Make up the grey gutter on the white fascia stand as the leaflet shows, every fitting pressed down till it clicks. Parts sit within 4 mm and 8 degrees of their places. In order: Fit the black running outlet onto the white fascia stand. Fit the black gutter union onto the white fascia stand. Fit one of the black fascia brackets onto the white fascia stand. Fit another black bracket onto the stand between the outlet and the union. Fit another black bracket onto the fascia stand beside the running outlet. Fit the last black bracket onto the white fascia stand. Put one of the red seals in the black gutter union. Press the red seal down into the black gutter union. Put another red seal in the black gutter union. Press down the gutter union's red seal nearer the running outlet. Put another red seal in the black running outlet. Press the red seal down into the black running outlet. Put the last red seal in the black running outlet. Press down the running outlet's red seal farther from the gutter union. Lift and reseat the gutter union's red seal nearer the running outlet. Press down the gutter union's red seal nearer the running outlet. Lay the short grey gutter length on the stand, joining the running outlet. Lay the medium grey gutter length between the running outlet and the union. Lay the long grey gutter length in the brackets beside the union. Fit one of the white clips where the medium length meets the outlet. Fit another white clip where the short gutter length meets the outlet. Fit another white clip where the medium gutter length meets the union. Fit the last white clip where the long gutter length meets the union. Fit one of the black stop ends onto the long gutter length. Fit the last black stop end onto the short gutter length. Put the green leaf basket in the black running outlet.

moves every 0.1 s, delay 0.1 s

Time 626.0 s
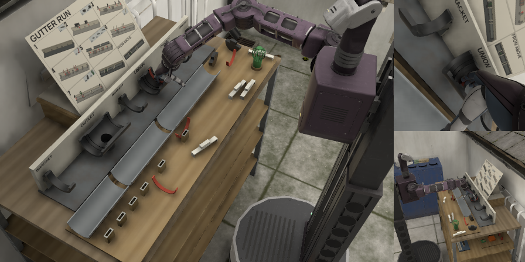C549 R478760535537592515417526550081t513483599i518596600m503596601r490597598l476595581e540690542

R501497499498501501500
R502495498496501502500
R502494498491501505500e510494513
R502496499487502508500
R502497500484503509500
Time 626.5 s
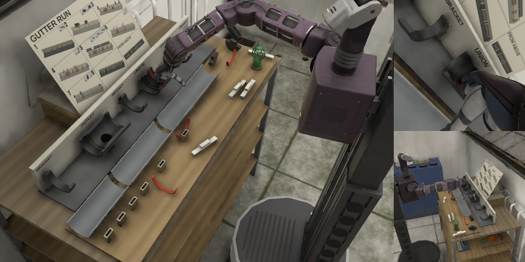C549 R479759534532594505417526549081t513483599i518596600m503597601r490597598l476595581e543688545

R501498501484503509500
R501499501484502508500
R502501501486502507500
R501501500492501505500
hold
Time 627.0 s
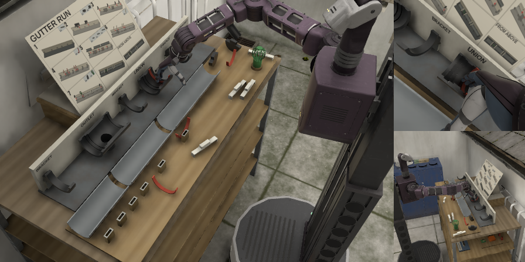C549 R479759535518596478415526545081t513483599i518596600m503597601r490597598l476595581e552691556

hold
R501500499500500500500
hold
hold
R501501499
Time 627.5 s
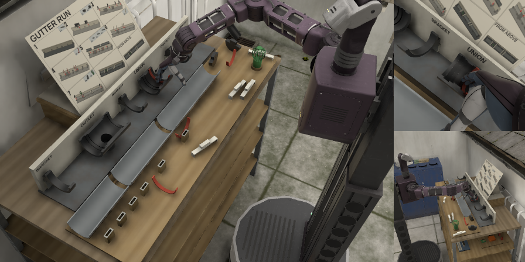C549 R479759534517596477414526545081t513483599i518596600m503597601r490597598l476595581e553692557

R501503498
R501504498
R502505499
R502507499
R502508499
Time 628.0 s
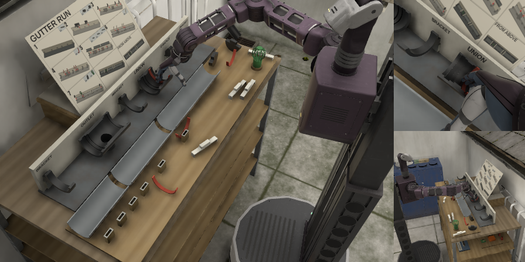C549 R479760534516596478414524545081t513483599i518596600m503597600r490597598l476595581e553692557

hold
Rm500500502
hold
hold
R501506499m499499502
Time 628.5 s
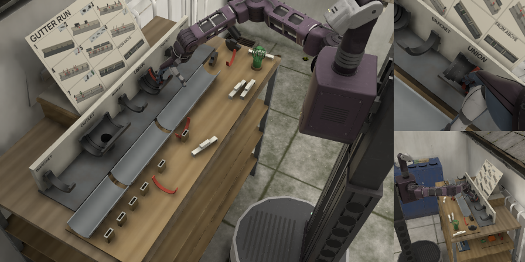C549 R479760534515596478414524545081t513483599i518596600m504597601r490597598l476595581e553693558

R502508499
R503511499
R503514500
R503516500
R503516500
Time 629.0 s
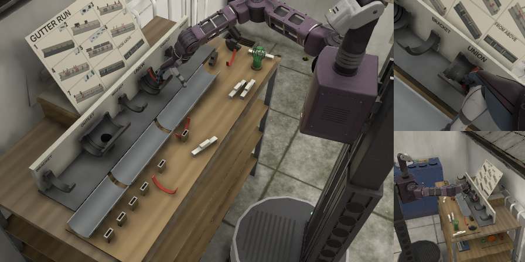C549 R479761535513597479413522545081t513483599i518596600m504597600r490597598l476595581e553693558

Rm498498503
hold
Rm497498503
R502513499
R501503499
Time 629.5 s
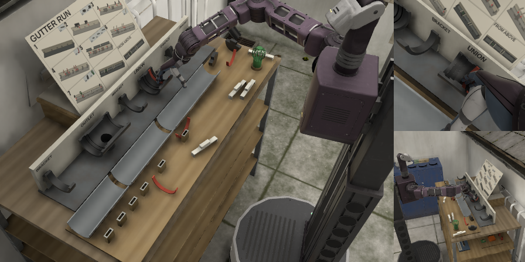C549 R479761535512597480413520545081t513483599i518596600m505597600r490597598l476595581e553693558

R499491499m496498504e497492497
R499478500
R502468501499499498500m499498501
R514466507500491500500m502500498
R526469517502481501500
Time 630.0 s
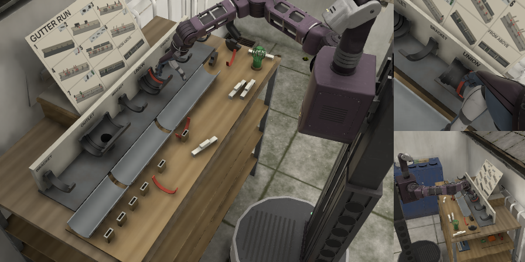C549 R479752536517596478413525543081t513483599i518596600m501595604r490597598l476595581e554689558

R536480528503472503500
R544491535504466504500
R549500537503463505500e557508528
R549505536502462506500
R549509537502462507500
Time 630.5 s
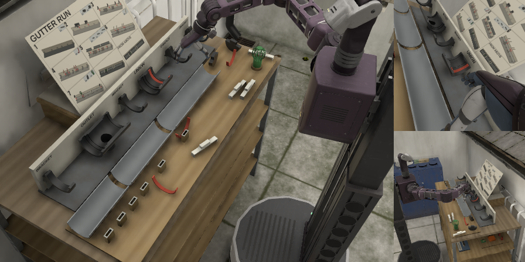C549 R504746555516599495403515483081t513483599i518596600m503596602r490597598l476595581e584689575

R549512539501462506500m500501500
R549516539500462506500
R548518539499462506500
R545519536498465506500
R540519532498468505500
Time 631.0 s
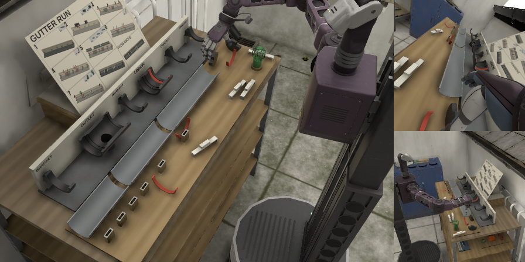C549 R527753574505600502429505429081t513483599i518596600m503597602r490597598l476595581e601696578

R529518524499476503500
R518515515499485502500
R509509506500492501500
hold
hold
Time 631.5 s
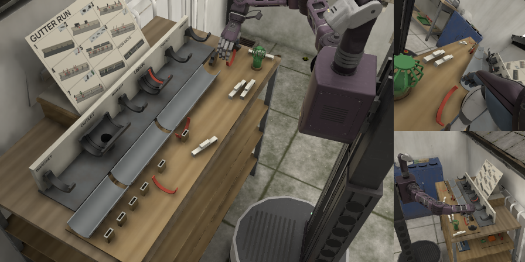C549 R538760584499600500455499411081t513483599i518596600m503597602r490597598l476595581e603700578

hold
hold
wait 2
R499500500
hold
hold
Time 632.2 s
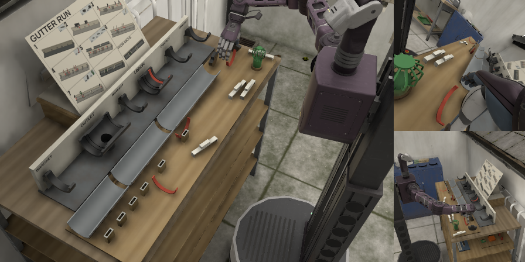C549 R538760584500600500455500411081t513483599i518596600m503597602r490597598l476595581e603700578

hold
R499507499
R499514499e493501500
R499516499
R499513499501500500500
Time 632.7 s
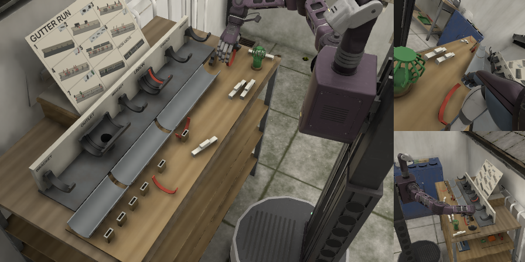C549 R537764584500600500455500411081t513483599i518596600m503597602r490597598l476595581e602700578

R501508499
hold
R500500499
hold
Rt497500500i500498501
Rt498505502
Rt499510504
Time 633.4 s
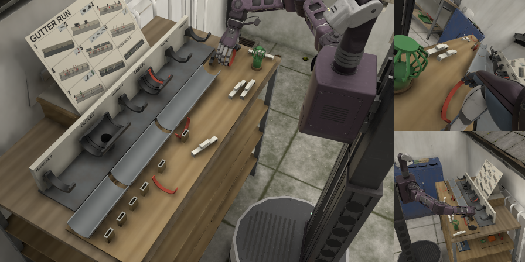C549 R537767584500600501455500411081t512483599i518596600m503597602r490597598l476595581e600701578

Rt500507503i501498501
Rt500505502
Ri500498501
hold
Ri500498501
Ri500498501
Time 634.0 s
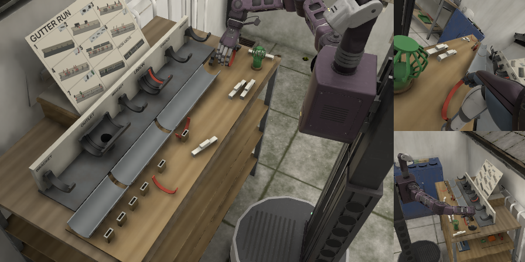C549 R537767584500600501455500411081t511491603i518593602m503597602r490597598l476595581e600701578

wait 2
R500486498
R498472498500501500500
R493458494500505500500
R487451489500509500500
R476451482500515500500
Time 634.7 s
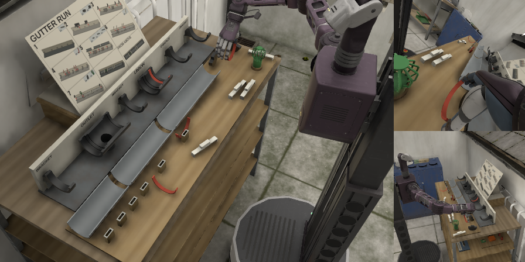C549 R535754582500600501450500413081t511491603i518593602m503597602r490597598l476595581e604697578

R466456476500521500500
R458466470500526500500
R453475466500530500500e482487498
R450483464499532500500
R448489462499533501500
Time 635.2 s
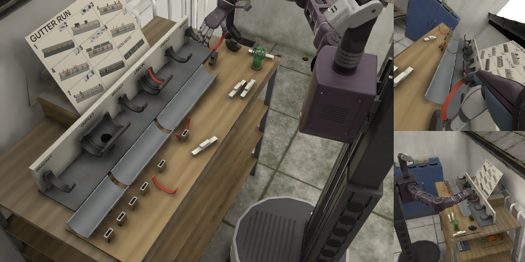C549 R514735568501600501418501443081t511491603i518593602m503597602r490597598l476595581e596690577

R448496462500533501500
R448501462500533500500
R448505462500533501500e447484480
R449509463500533501500
R449514464500533501500
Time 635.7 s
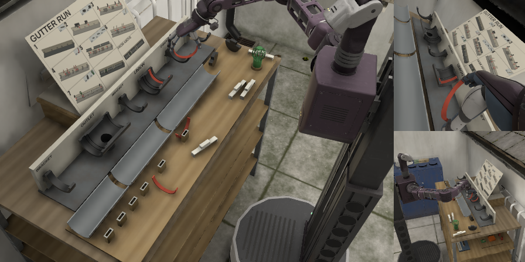C549 R490734551501600500400501494081t511491603i518593602m503597602r490597598l476595581e576685572

R450519465501532501500
R456524468501528500500
R464526473501524500500
R477525482500516501500
R488522490500509501500
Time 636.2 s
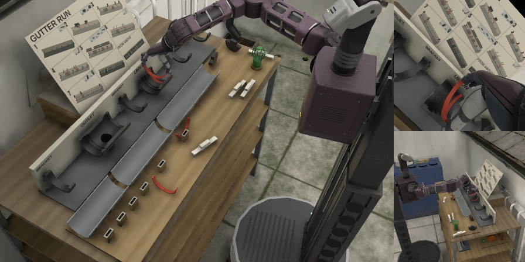C549 R465744534501600500411501546081t511491603i518593602m503597602r490597598l476595581e547687551

R496515497
R500508499501501500500
R501504499
hold
hold
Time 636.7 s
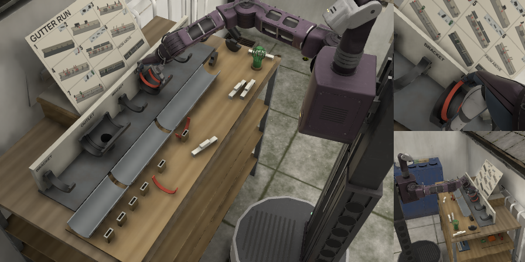C549 R462751532500600500415500553081t511491603i518593602m503597602r490597598l476595581e543691546

R501500499
hold
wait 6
R502499500
R503500501500501501500
hold
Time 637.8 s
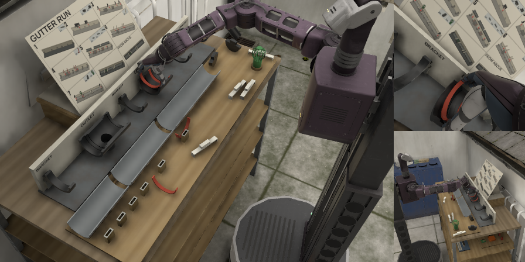C549 R462751532500600500415500553081t511491603i518593602m503597602r490597598l476595581e543691546

R501501500
R501503499e499499499
R501504499
R500503499
hold
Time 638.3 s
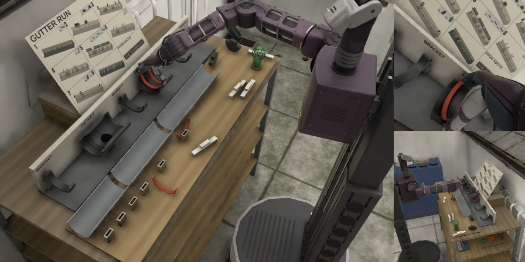C549 R462753532499600500416500554081t511491603i518593602m503597602r490597598l476595581e543692546

R501500498
R501500498
hold
hold
R500501499
Rt500501500i500499500
